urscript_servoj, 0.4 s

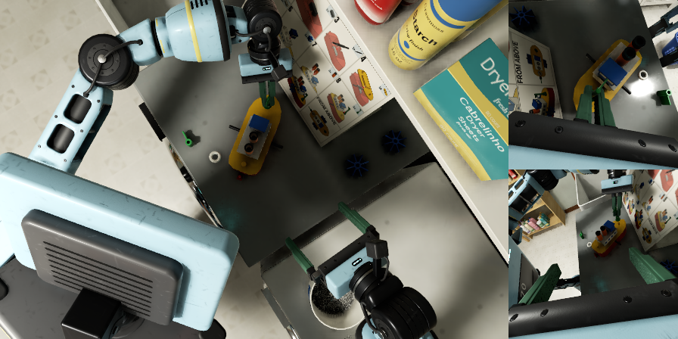R joints 102 43 -30 108 -67 89 -6, 458 -145 317, 5 80 -60, 97 -18 -17, 110. L joints 127 23 -102 55 -43 91 -94, 592 121 124, -34 -48 -81, -82 57 1, 6. Torso joints 379. Base. Camera 405 -33 1069, 5 6 -100, 73 -69 0
servoj([1.7730, 0.7462, -0.5235, 1.8894, -1.1670, 1.5598, -0.0968]) # right
rq_move(0) # right
servoj([2.2213, 0.4005, -1.7732, 0.9616, -0.7541, 1.5809, -1.6472]) # left
rq_move(241) # left
set_torso([0.379])
set_base([0.000, 0.000, 0.0000])

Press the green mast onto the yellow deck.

servoj([1.7716, 0.7468, -0.5224, 1.8893, -1.1661, 1.5592, -0.0980]) # right
servoj([2.2015, 0.3880, -1.7763, 0.9431, -0.7676, 1.5712, -1.6601]) # left
rq_move(255) # left
set_base([0.000, 0.000, -0.0001])
